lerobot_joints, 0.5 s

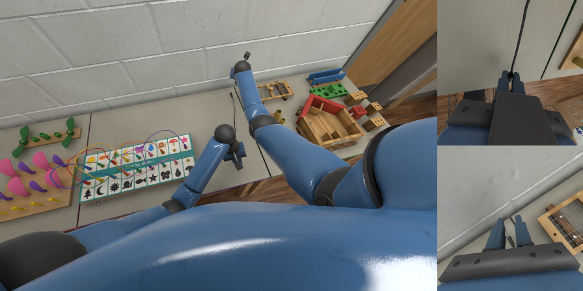R joints 2 45 49 -10 -53 -157, 825 -279 116, 65 -17 -74, -35 -93 -9, 23. L joints -46 14 100 18 -106 47, 346 -157 66, -14 -28 -95, -7 -95 29, 11. Torso joints 603. Base. Camera 92 -12 768, 45 -9 -89, -20 -98 0
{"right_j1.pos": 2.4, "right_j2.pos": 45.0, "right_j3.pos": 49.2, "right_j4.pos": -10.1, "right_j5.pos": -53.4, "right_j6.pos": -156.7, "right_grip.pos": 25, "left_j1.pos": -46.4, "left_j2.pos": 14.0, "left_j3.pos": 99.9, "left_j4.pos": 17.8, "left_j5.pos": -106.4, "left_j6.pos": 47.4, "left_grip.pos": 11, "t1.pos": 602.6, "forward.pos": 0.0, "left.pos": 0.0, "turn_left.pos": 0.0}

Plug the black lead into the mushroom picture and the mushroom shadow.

{"right_j1.pos": 0.5, "right_j2.pos": 32.8, "right_j3.pos": 52.4, "right_j4.pos": -14.8, "right_j5.pos": -29.6, "right_j6.pos": -160.7, "right_grip.pos": 25, "left_j1.pos": -50.3, "left_j2.pos": 3.3, "left_j3.pos": 114.0, "left_j4.pos": -6.2, "left_j5.pos": -97.5, "left_j6.pos": 28.8, "left_grip.pos": 0, "t1.pos": 602.7, "forward.pos": 0.0, "left.pos": 0.0, "turn_left.pos": 0.0}
